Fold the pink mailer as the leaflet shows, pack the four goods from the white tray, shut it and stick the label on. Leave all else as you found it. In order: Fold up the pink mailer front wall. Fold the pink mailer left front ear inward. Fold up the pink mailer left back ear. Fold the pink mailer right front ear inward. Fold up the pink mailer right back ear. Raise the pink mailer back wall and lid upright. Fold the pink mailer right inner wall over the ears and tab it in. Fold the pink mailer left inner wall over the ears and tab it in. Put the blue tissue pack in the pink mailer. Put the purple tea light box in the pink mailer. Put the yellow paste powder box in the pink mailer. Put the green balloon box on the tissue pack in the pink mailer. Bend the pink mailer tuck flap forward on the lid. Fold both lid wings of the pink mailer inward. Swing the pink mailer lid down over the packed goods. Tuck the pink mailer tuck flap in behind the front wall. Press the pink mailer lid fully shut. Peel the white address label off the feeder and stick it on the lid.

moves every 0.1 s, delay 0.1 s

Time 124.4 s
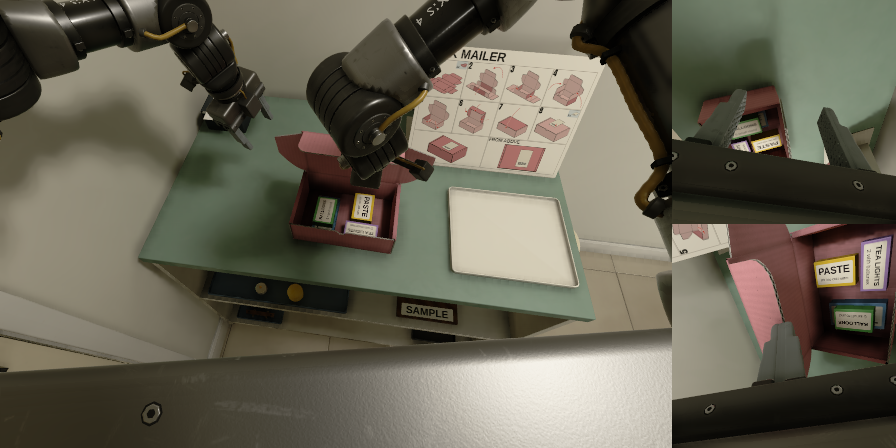C560 R516622355510580559487559421000e547523333 L457631382518597518548475584072e407548324

R503527511 L501501503500499500500
R501509497494500501500 L506501512500494498500
R500489480487499503540e521481500 L511502523499489497500
R507477472483498503500e532468498 L515501529499486497500
R517475473482496501540 L515501528500487497500
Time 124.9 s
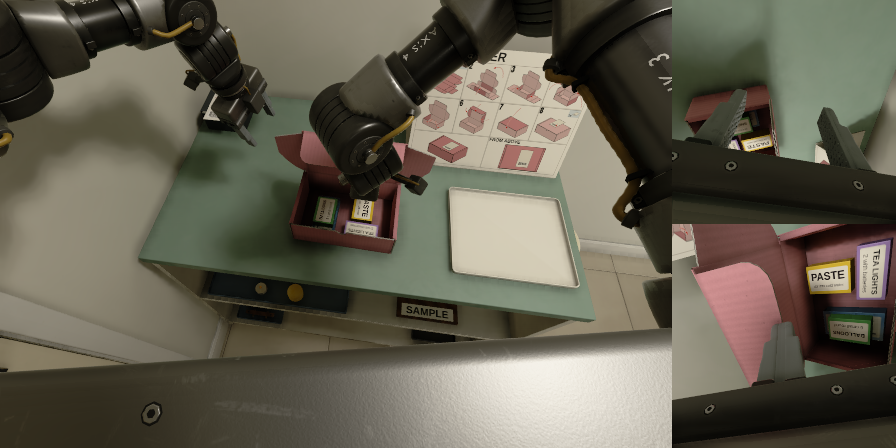C561 R517630354509583555486556418000e549529334 L459631387519596519541474588072e412549325

R531478481483494501540 L510501519501491498500
R541483489484492501540
R547492498486490503540 L500500502
R549500505488490505500
R550506512490490507500
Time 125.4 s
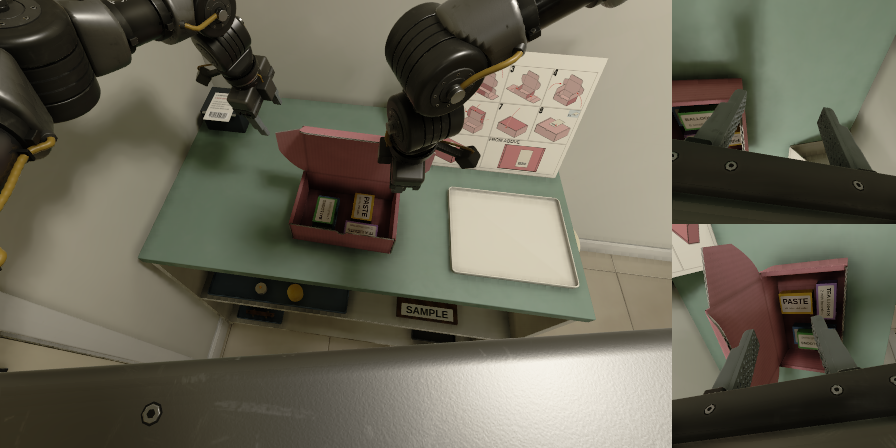C560 R532621347502595532495532405061e578519333 L462632395519596522529473592072e421551327

R549508517491490507500e575515477
R542509523494493506500e554514480
R533510530497497505500e534513486
R524512539501501503500e518520495
R518514546504504501500e508524501
